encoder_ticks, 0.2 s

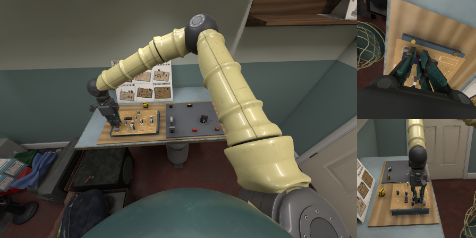R joints 113 14 58 95 -67 -64 0, 735 82 82, 0 0 -100, 94 -35 0, 13. Torso joints 579. Camera 124 -34 629, 63 -29 -72, -42 -91 0
3339,2203,2704,3127,1288,1324,2046,13,579

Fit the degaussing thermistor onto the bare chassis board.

3337,2202,2702,3126,1287,1326,2046,0,579
